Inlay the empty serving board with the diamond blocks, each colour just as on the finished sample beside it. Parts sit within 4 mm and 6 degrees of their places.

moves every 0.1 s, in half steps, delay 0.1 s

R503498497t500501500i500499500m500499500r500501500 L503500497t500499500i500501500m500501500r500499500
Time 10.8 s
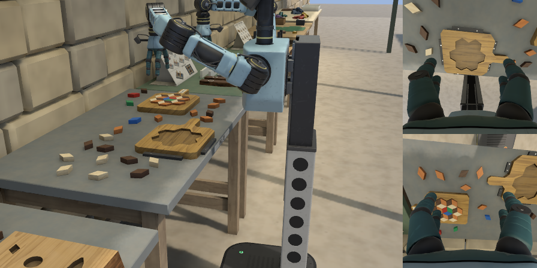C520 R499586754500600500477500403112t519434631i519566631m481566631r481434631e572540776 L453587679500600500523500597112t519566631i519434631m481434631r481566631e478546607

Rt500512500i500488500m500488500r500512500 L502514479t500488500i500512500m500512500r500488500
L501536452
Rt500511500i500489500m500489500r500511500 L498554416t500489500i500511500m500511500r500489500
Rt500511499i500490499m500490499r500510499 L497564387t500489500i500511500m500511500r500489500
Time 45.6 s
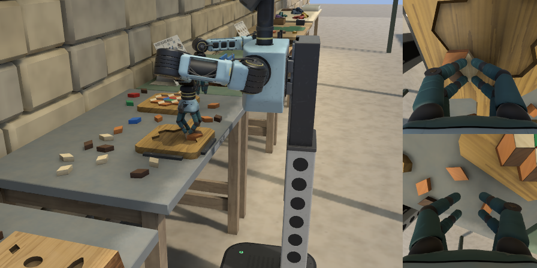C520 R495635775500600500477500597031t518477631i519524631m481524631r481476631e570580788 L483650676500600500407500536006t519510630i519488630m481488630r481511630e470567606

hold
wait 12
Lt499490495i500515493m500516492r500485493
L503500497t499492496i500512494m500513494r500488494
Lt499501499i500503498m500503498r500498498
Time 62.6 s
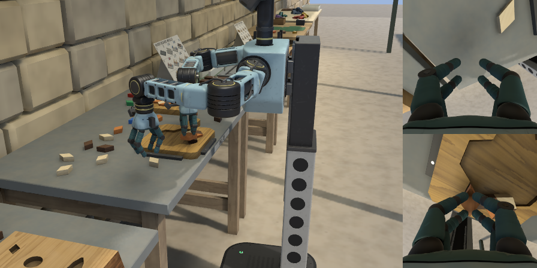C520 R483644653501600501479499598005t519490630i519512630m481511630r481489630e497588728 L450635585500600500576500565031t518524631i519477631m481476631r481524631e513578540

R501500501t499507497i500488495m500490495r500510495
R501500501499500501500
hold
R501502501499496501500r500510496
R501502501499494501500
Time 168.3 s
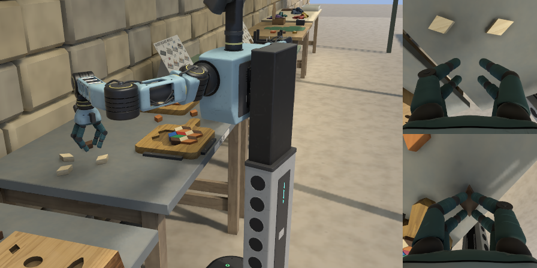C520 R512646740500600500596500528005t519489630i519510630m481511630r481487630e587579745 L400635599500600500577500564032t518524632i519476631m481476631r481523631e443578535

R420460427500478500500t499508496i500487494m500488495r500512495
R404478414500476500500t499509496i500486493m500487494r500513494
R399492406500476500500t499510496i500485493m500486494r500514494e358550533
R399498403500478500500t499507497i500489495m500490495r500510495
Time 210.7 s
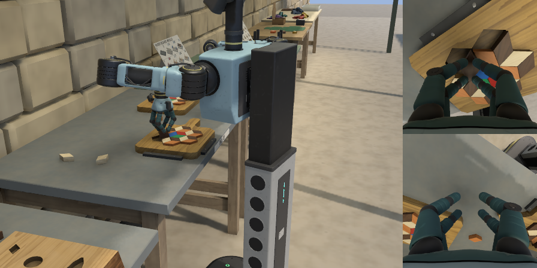C520 R507635761500600500515500401031t518476631i519523631m481524631r481476631e582580747 L457647670500600500573500568007t519512630i519489630m481490630r481511630e422574605

L503510497
L500512497
L501512499
L503510500
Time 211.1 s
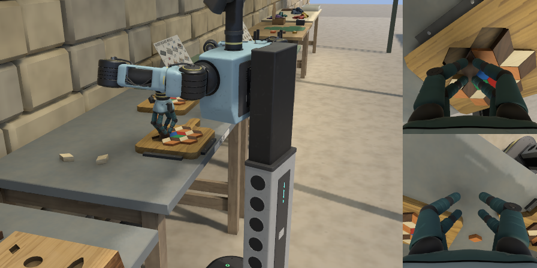C520 R507635761500600500515500401031t518476631i519523631m481524631r481476631e582580747 L458649670500600500573500568007t519512630i519489630m481490630r481511630e423575605

L504506499
hold
L503500497
Lm500510495r500489495
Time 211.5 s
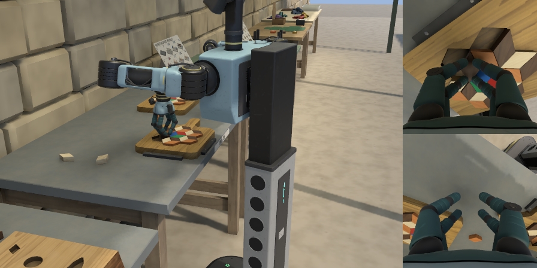C520 R507635761500600500515500401031t518476631i519523631m481524631r481476631e582580747 L458650671500600500573500568007t519512630i519489630m481489630r481511630e423575606

Lt500492497i500513494m500512495r500487494
Lt500491496i500515492m500514493r500485493
L501500499t500493497i500513494m500512495r500487494
L501502499t500500499i500504497m500503498r500496498
Lt500507501i500493500m500493501r500507501
Lt500510501i500489501m500489501r500511501
L503492497i500488502m500488502r500512502
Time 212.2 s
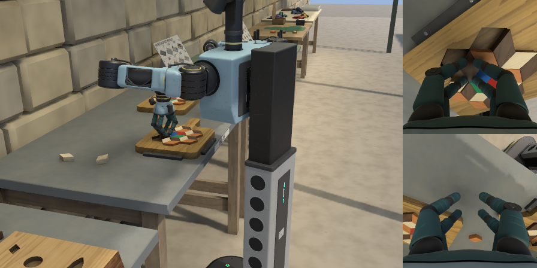C520 R507635761500600500515500401031t518476631i519523631m481524631r481476631e582580747 L458651671500600500574500568016t519517630i519485630m481485630r481515630e423576606

L500480497i500493501m500493501r500508501
L494464494500498500500r500503500
L485446490500496500500
L458446479500492500500
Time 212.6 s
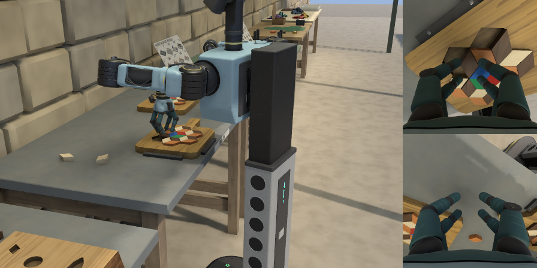C520 R507635761500600500515500401031t518476631i519523631m481524631r481476631e582580747 L457645670500600500573500569028t519522631i519478631m481478631r481522631e422573604

L418464460500488500500
L384486445500486500500
L367498436500484500500
L363500434499484501500e497502409
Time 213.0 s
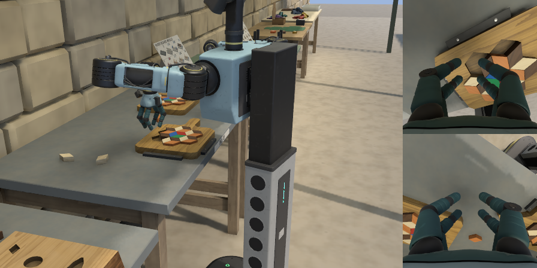C520 R507635761500600500515500401031t518476631i519523631m481524631r481476631e582580747 L440641663501600501567499574028t519522631i519478631m481478631r481522631e420572590

L362500436499482501500e502500421
L362498436499482501500i500501500e506498431
L362500436499482501500
L360500434499482501500
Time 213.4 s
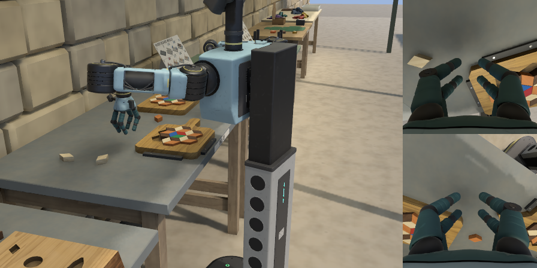C520 R507635761500600500515500401031t518476631i519523631m481524631r481476631e582581747 L416641652501600500559499581027t519522631i519478631m481478631r481522631e421572576

L360500434500482503500
L360504434500482503500
L362512436500484503500
L366526437499484501500
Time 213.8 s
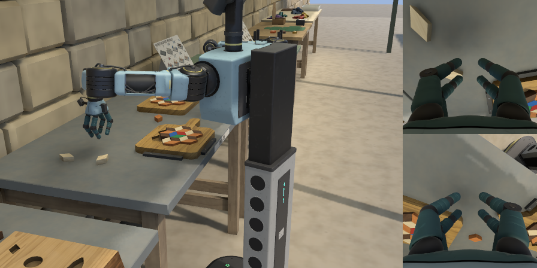C520 R507634761500600500515500401031t518476631i519523631m481524631r481476631e582581747 L391642641501600500550499587027t519522631i519479631m481478631r481522631e422574571

L367540439500482503500
L385550446500484503500
L415554460500486503500
L448550475498490504500
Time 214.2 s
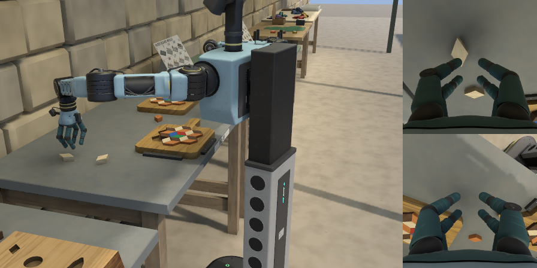C520 R507635761500600500515500401031t518476631i519523631m481524631r481476631e582581747 L371649632502600500541499591027t519522631i519479631m481478631r481522631e421579575

L475542488
L490530496
hold
hold
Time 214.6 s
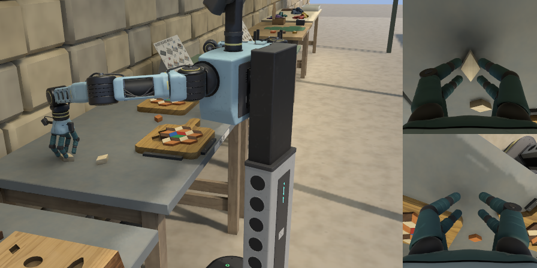C520 R507635761500600500515500401031t518476631i519523631m481524631r481476631e583581747 L367655630500600500539500592027t519522631i519479631m481478631r481522631e420582578

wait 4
L503498500
hold
hold
hold
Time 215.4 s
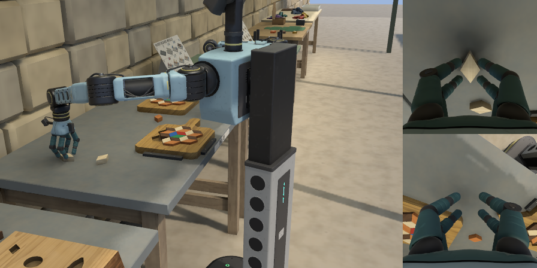C520 R507635761500600500515500401031t518476631i519523631m481524631r481476631e582581747 L367656630500600500539500592027t519522631i519479631m481478631r481522631e420582578

L501502499501498499500t500496500i500505500m500505500r500495500
L501504499501496499500
L501502499500496500500t500496500i500505500m500505500
Lt500496500i500505500m500505500r500496500
L501500499500498500500t500496500i500505500m500505500r500496500
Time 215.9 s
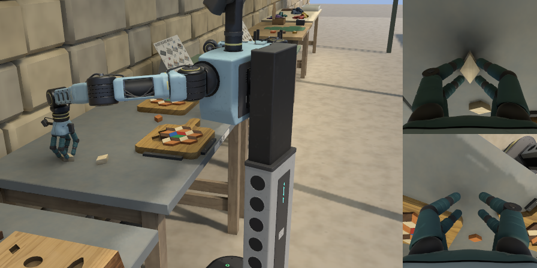C520 R507635761500600500515500401031t518476631i519523631m481524631r481476631e582581747 L367656630500600500537500593018t519518631i519483631m481483631r481517631e420582578

Lt500496500i500505500m500505500r500496500
Lt499500500i500501500m500501500r500499500
Lt500496498i500508497m500508497r500492497
Li500509496m500509496
L503498497
